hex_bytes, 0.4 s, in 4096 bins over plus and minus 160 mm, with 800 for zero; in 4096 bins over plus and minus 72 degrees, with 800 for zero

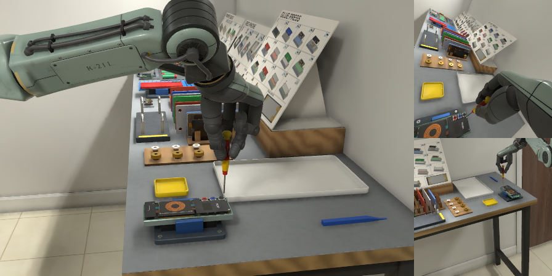R 33 277 690, 0 99 10, 57 -8 81, 1, tips 22 45 148, 31 67 150, 8 63 150, -14 51 70. Base. Camera 425, 0 35 94, 100 0 0

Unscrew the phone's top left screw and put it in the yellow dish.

82D8047FF7CD7C4B13FFF800800800800800800800800800800800800800800800
